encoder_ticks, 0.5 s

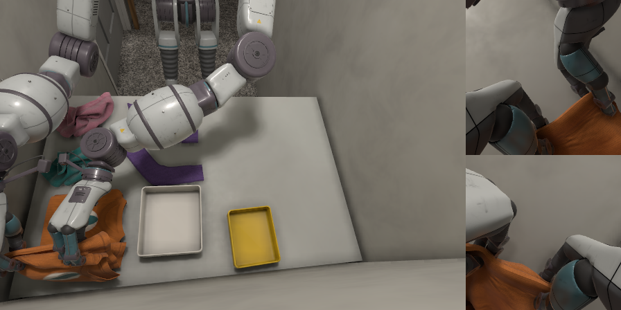R joints 38 19 6 87 16 -56 -2, 859 -433 171, 38 -5 -92, 92 -9 39, 1, tips 22 44 154, 32 65 155, 6 65 156. L joints 72 -4 -87 62 -31 -56 98, 864 -310 177, 74 -15 -66, -64 14 -75, 2, tips 22 -41 154, 31 -65 155, 5 -62 155. Torso joints 548. Base. Camera 933 -42 822, -40 18 -90, 14 98 13
2485,2262,2116,3035,2235,1415,2026,1,22,44,154,32,65,155,6,65,156,2862,2007,1064,2755,1698,1417,3163,2,22,-41,154,31,-65,155,5,-62,155,548,0,0,2048

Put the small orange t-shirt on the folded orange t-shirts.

2426,2262,2141,3111,2241,1393,2025,0,24,74,142,28,47,146,7,54,149,2832,2031,1067,2838,1686,1363,3134,0,24,-71,142,29,-45,146,6,-52,150,548,0,0,2048
